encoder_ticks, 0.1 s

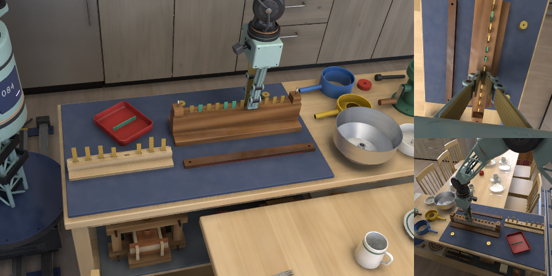R joints -9 51 86 0 43 -21, 903 146 121, 0 0 -100, -50 87 0, 18. Torso joints 166. Base. Camera 1019 -1042 1081, -14 70 -69, 96 27 8
1940,2624,3030,2048,2538,1814,18,166,0,0,2048

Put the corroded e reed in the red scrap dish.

1941,2623,3030,2049,2538,1814,0,166,0,0,2048
